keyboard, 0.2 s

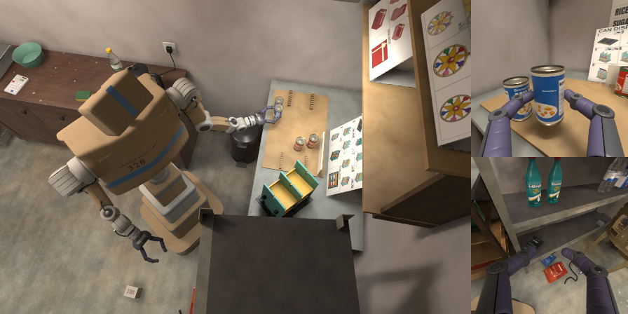R -377 1412 169, 68 52 -52, -58 -6 -81, 40, tips 0 -29 146, 0 28 147. L 228 1406 975, 93 0 36, 36 0 -93, 45, tips 0 30 145, 0 -31 146. Base. Camera 2306, -1 90 44, 100 1 0

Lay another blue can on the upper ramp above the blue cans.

L> d2 r2 s6 i3 e1 j1 x15
